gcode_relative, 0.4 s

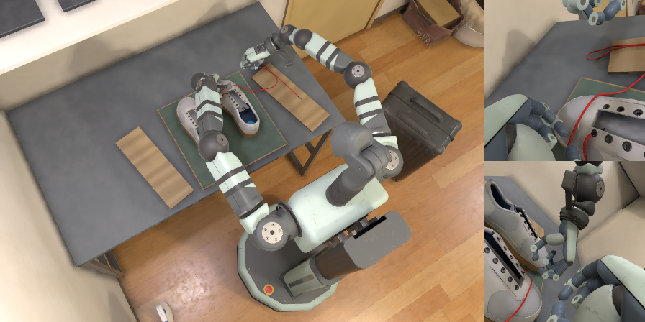R 647 -88 917, 4 30 -95, 27 91 30, 0, tips 15 31 90, 16 48 92, 6 36 63, -8 34 56. L 644 33 856, -31 -21 -93, -86 47 19, 6, tips 14 -26 90, 15 -53 91, 5 -36 63, -8 -33 55. Base. Camera -35 455 2260, 26 -23 -94, -52 -85 6

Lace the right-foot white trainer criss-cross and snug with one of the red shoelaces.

T2 G91 G1 X-1.1 Y-1.5 Z-1.6 A-1.6 B0.9 C2.5 S6.0
